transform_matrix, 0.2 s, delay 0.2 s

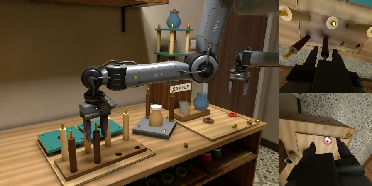R 300 -300 943, 0 0 -100, -95 -31 0, 72. L 228 618 933, -1 0 -100, 6 -100 0, 50. Base. Camera -466 886 1292, 81 -52 -27, -54 -84 1
right matrix: 0.312 -0.950 0.001 0.300 -0.950 -0.312 0.003 -0.300 -0.002 -0.001 -1.000 0.943; gripper: 0.072
left matrix: 0.998 0.058 -0.007 0.228 0.058 -0.998 -0.002 0.618 -0.007 0.002 -1.000 0.933; gripper: 0.050
base: 0.000 0.000 0.000

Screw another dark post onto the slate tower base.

right matrix: 0.309 -0.951 0.000 0.300 -0.951 -0.309 0.003 -0.300 -0.003 -0.001 -1.000 0.943
left matrix: 0.998 0.058 -0.005 0.228 0.058 -0.998 0.000 0.618 -0.005 0.000 -1.000 0.912
